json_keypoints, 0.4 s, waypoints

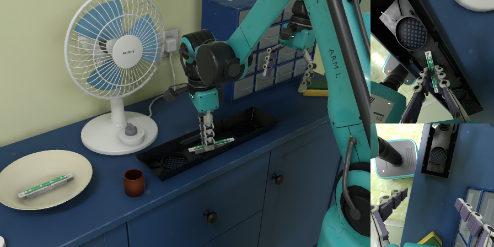R 380 -367 111, 8 23 -97, 95 -32 0, 116. L 462 -93 36, -8 -8 -99, 75 -66 0, 13. Camera 37 644 599, 48 -71 -52, -83 -56 0
{"right": {"points": [370.2, -395.0, 227.2, 315.4, -345.1, 110.9, 444.1, -388.9, 110.9]}, "left": {"points": [471.0, -83.0, 155.2, 474.4, -103.8, 35.9, 449.4, -82.0, 36.0]}}

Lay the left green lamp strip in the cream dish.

{"right": {"points": [371.0, -394.3, 227.5, 316.1, -344.8, 111.0, 444.9, -388.6, 111.1]}, "left": {"points": [475.6, -75.6, 201.4, 477.9, -95.4, 82.2, 455.6, -76.0, 82.2]}}
